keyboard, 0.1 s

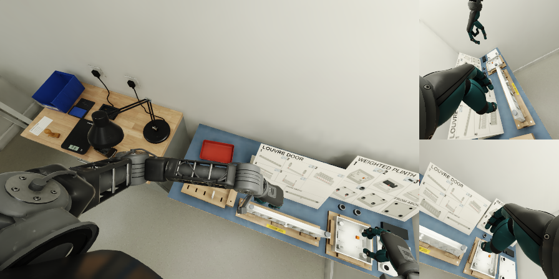R 527 697 -51, 1 100 1, 40 -1 91, 33, tips 15 23 124, 24 71 125, 6 71 125, -10 40 66. L 203 702 83, 0 100 0, -98 0 21, 32, tips 15 -23 124, 24 -70 126, 7 -70 125, -10 -40 66. Base. Head 41 64. Camera 1884, 0 90 43, 100 0 0

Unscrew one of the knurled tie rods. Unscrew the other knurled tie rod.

B 2 -6 1.4
